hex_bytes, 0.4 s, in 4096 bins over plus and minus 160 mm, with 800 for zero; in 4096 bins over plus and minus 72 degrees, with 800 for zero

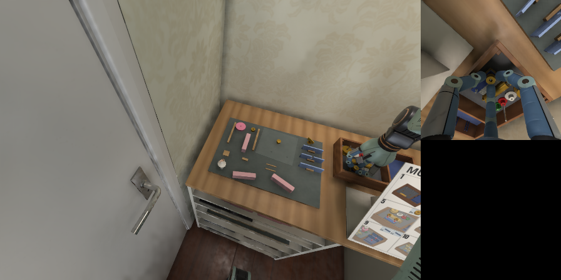R 545 641 328, 0 100 0, 12 0 99, 21, tips 0 -19 147, 17 9 147, -16 9 147. Base. Camera 699, 0 82 58, 100 0 0

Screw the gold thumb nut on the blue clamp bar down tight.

8008028197FE80192FFFA80082F7F27CC7E47ED8447D67E1800800800
